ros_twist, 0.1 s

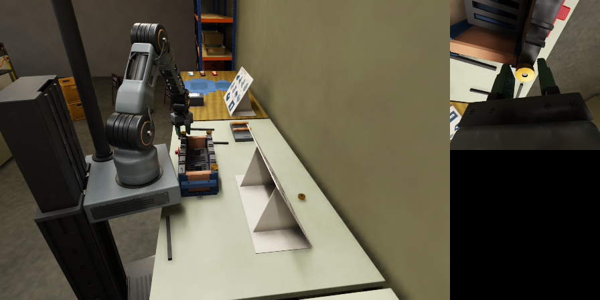R 283 352 138, 0 0 -100, -97 -23 0, 40. Base. Camera 97 -736 682, 31 80 -51, 94 -35 2

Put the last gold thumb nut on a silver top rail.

twist: {linear: {x: 0.005, y: -0.004, z: 0.079}, angular: {x: 0.00, y: 0.00, z: 0.00}}
gripper: {position: 0.052}
cmd_vel: {linear: {x: 0.000, y: 0.000}, angular: {z: 0.00}}
